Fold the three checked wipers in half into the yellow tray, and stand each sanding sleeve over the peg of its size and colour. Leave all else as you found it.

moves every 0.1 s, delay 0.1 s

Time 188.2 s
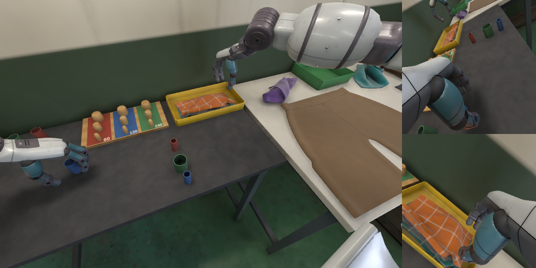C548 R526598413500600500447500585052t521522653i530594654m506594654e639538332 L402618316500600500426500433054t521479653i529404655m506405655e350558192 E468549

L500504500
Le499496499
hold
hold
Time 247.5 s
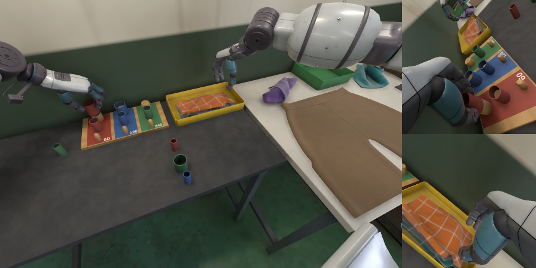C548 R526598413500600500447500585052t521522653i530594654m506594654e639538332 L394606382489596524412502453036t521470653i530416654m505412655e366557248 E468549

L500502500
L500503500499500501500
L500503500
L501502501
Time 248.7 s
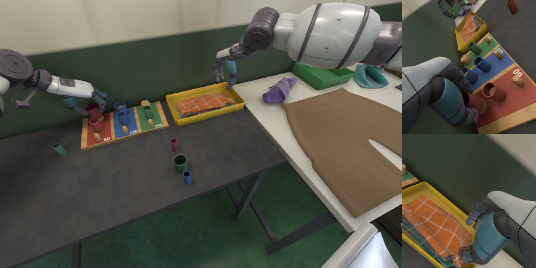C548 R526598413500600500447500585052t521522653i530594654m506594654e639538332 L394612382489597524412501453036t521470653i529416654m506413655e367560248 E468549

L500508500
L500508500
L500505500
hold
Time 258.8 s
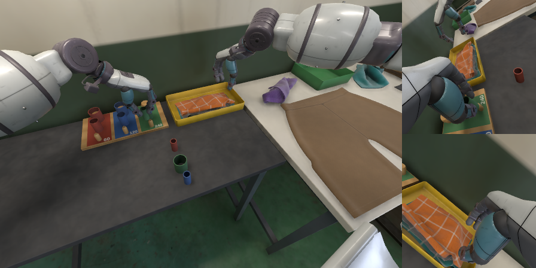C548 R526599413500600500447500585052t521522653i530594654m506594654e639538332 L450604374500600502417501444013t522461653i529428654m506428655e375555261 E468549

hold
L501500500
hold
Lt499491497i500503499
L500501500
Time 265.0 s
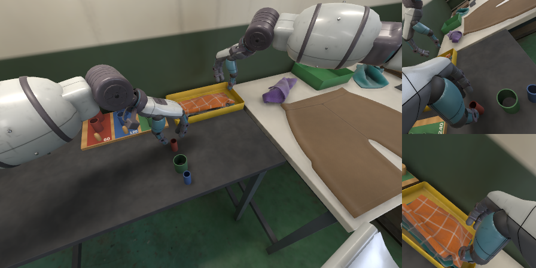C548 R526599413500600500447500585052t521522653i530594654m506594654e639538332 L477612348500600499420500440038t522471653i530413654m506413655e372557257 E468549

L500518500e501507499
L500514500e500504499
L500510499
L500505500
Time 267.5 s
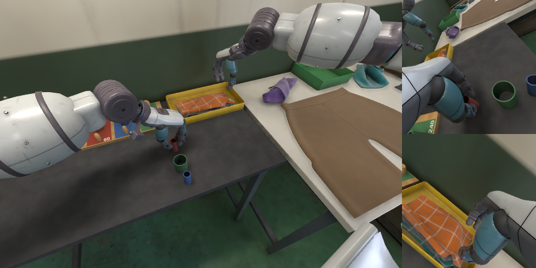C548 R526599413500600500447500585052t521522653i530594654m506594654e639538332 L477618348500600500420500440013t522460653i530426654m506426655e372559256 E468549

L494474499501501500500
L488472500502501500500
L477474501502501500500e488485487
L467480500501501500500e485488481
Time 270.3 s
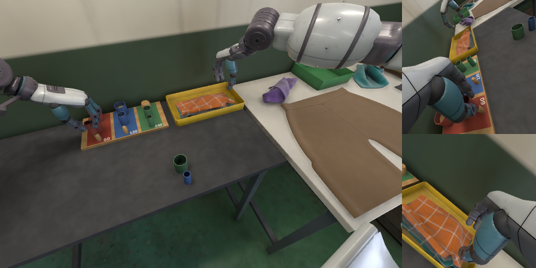C548 R526599413500600500447500585052t521522653i530594654m506594654e639538332 L404605356500600503417502444013t522460653i530426655m506427655e358554232 E468549

L500504499
L501504499
L501505500
L500506500
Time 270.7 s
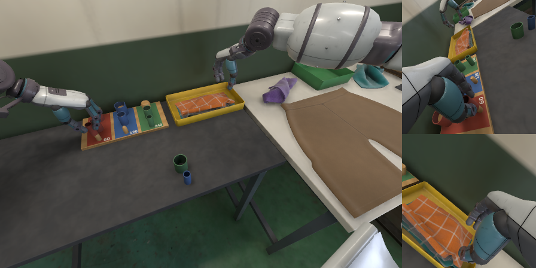C548 R526599413500600500447500585052t521522653i530594654m506594654e639538332 L405607356500600503417502444013t522460653i530426655m506427655e358555232 E468549

L500507500
L500507500
L500507500
L500508500
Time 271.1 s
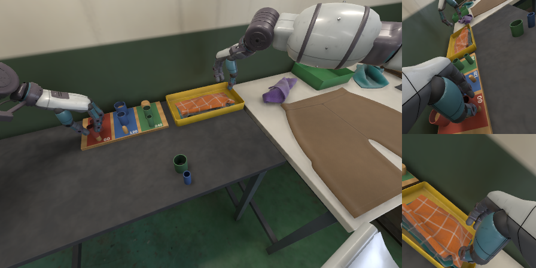C548 R526599413500600500447500585052t521522653i530594654m506594654e639538332 L404610356501600503417502444013t522460653i530426655m506427655e358557232 E468549

L500508500
L500509500
L500508500
L500505499
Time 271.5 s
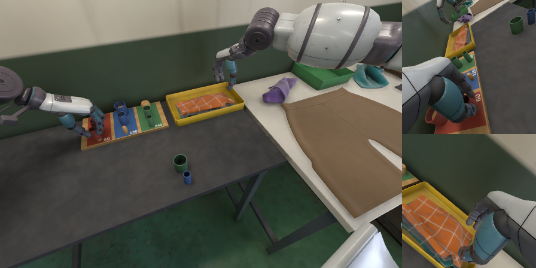C548 R526599413500600500447500585052t521522653i530594654m506594654e639538332 L405614356501600503417502444013t522460653i530426655m506427655e359559232 E468549

hold
hold
L499500500t500494499i500504499m500503499
Lt500498500i500501500m500501500
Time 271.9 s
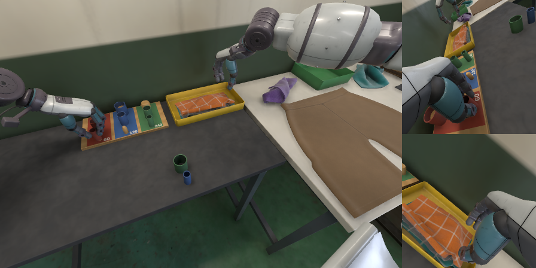C548 R526599413500600500447500585052t521522653i530594654m506594654e639538332 L404614356500600503417502444013t522460653i530426655m505427655e359559232 E468549

Lt500501500i500499500m500499500
hold
Lt500501500i500499500m500499500
Lt500501500i500499500m500499500
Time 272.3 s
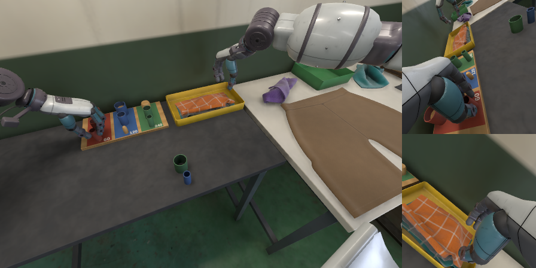C548 R526599413500600500447500585052t521522653i530594654m506594654e639538332 L404614356501600503417502444017t522462654i530424655m505425655e359559232 E468549

Lt500503500i500497500m500497500
Lt500506499i500492499m500491499
Lt500509499i500490499m500489499
Lt500508500i500491500
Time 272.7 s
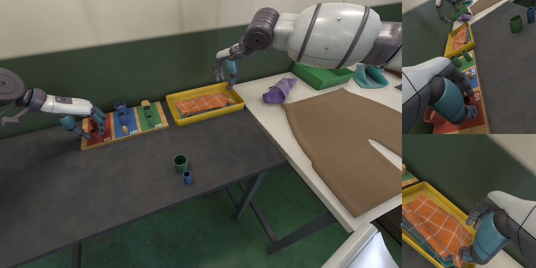C548 R526599413500600500447500585052t521522653i530594654m506594654e639538332 L404614356500600503417502444029t522467653i530418654m505417655e359559232 E468549

Lt500504500i500495500
hold
hold
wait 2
L500490500e499493502
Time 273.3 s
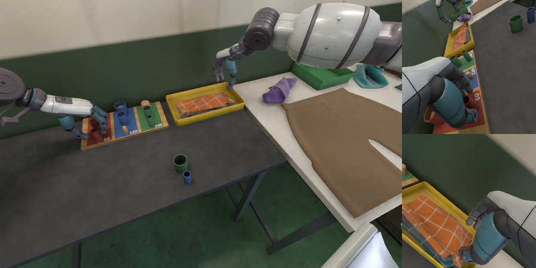C548 R526599413500600500447500585052t521522653i530594654m506594654e639538332 L404614356500600503417502444038t521471653i530413654m505413654e359559232 E468549

L500480500e498488501
L500474500e498487501
L501477500e498489501
L500485500
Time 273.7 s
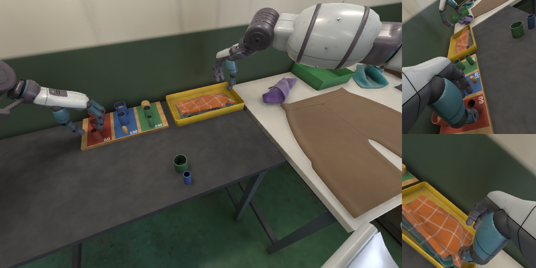C548 R526599413500600500447500585052t521522653i530594654m506594654e639538332 L404605356500600503417502444038t521471653i530413654m505413654e358554232 E468549

L500496500
hold
hold
L509499496t500502500i500498500m501498500
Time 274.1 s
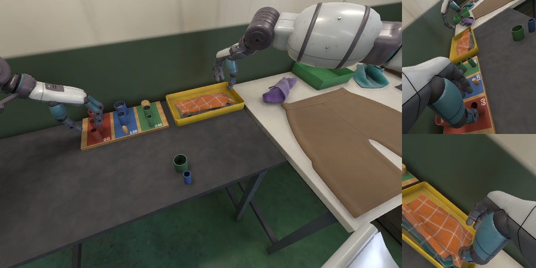C548 R526598413500600500447500585052t521522653i530594654m506594654e639538332 L404603356500600503417502444038t521471653i530413654m505413654e358553232 E468549

L520497492500500501500t500506500i500495500m501494500
L529495488501500502500t500509500i500491500m500491500
L535494486t500509500i500492500m500491500
L541496483501501502500m500495500e498494497
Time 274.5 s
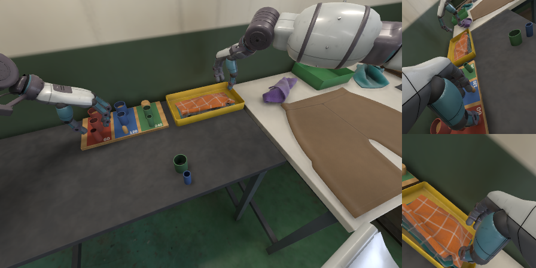C548 R526598413500600500447500585052t521522653i530594654m506594654e639538332 L416602351498600504417501444054t521479653i530405654m506405654e357553231 E468549

L544498482502501502500e499494499
L545499482503501502500e499496499
L545500482503501501500e500498501
L545500483504501501500
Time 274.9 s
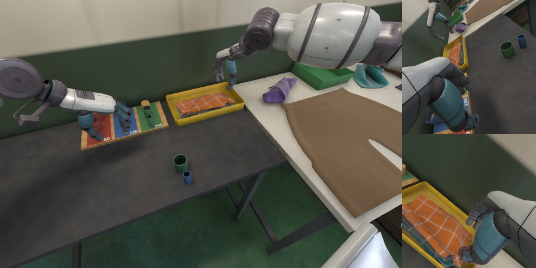C548 R526598413500600500447500585052t521522653i530594654m506594654e639538332 L435601344495600507417500445058t521481653i530403654m506403654e357550231 E468549

L545501483504501502500
L545501483504501502500
L545501484503501502500e505499513
L545502484503501502500e507499516
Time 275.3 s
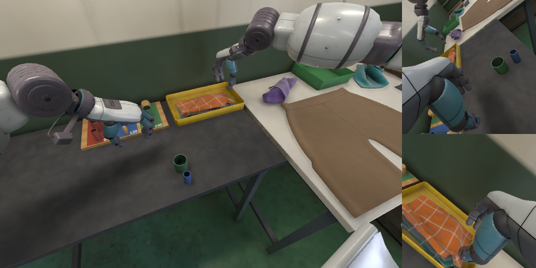C548 R526598413500600500447500585052t521522653i530594654m506594654e639538332 L454602338491599513416500446058t521481653i530403654m506403654e358550235 E468549

L545502484504501502500e509502518
L546503484504501501500e511505520
L545505484504501501500
L540506487503501502500
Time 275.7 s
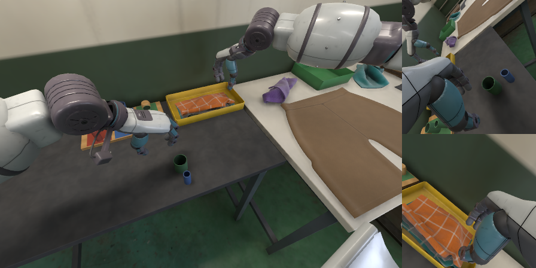C548 R526599413500600500447500585052t521522653i530594654m506594654e639538332 L473603331488597519416500446058t521481653i530403654m506403654e363552244 E468549

L534508490502501502500
L525510493502501501500
L517511495
L508507497
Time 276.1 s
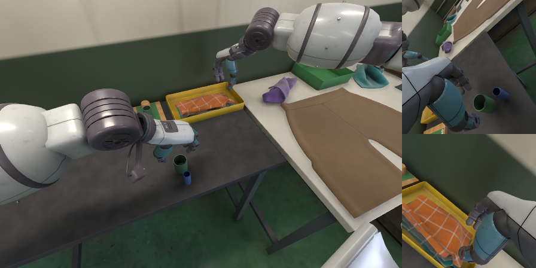C548 R526599413500600500447500585052t521522653i530594654m506594654e639538332 L485607328486597521415500447058t521481653i530403654m506403654e368557251 E468549

hold
L500500500
hold
L500501500
L500504500
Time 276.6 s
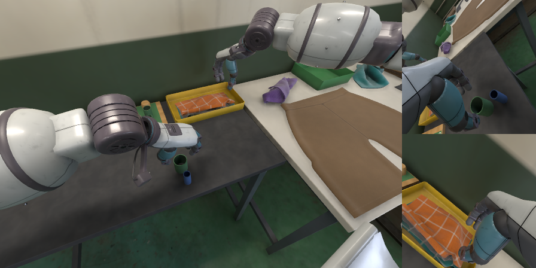C548 R526599413500600500447500585052t521522653i530594654m506594654e639538332 L485608328486597522415500447058t521481653i530403654m506403654e368557251 E468549

L501508500
L501513500
L500517500e501509498
L500519500e501509498
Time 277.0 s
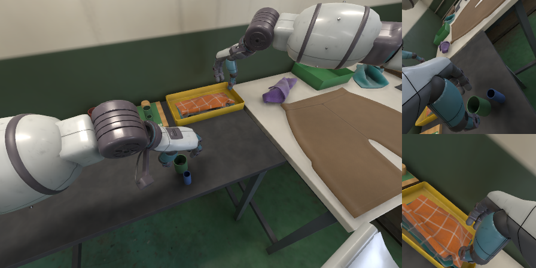C548 R526599413500600500447500585052t521522653i530594654m506594654e639538332 L486613328486597522415500447058t521481653i530403654m506403654e369561251 E468549

L500518500e500510497
L500514500e501509498
L500509500e501506498
L500504500e500503499
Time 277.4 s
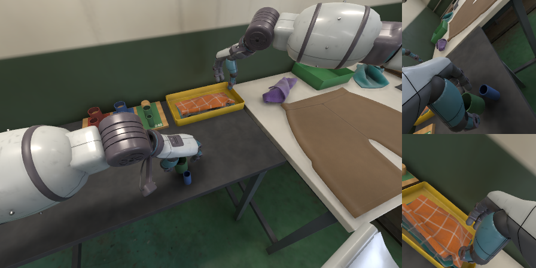C548 R526598413500600500447500585052t521522653i530594654m506594654e639538332 L486620328486597521415500447058t521481653i530403654m506403654e369564250 E468549

Le499501499
hold
L500500500
Lt500498500i500501500m500502500
Lt500494500i500505500m500505500
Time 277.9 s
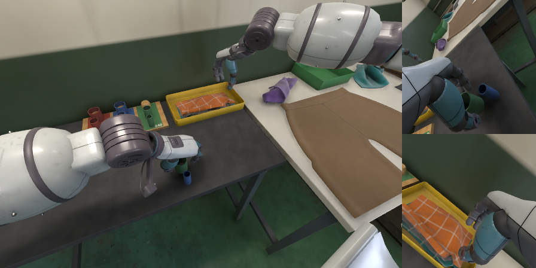C548 R526598413500600500447500585052t521522653i530594654m506594654e639538332 L486620328486597522415500447058t521481653i530403654m506403654e369564250 E468549

hold
Li500505500m500505500
Lt500497500i500505500m500505500
Lt500497500i500505500m500505500
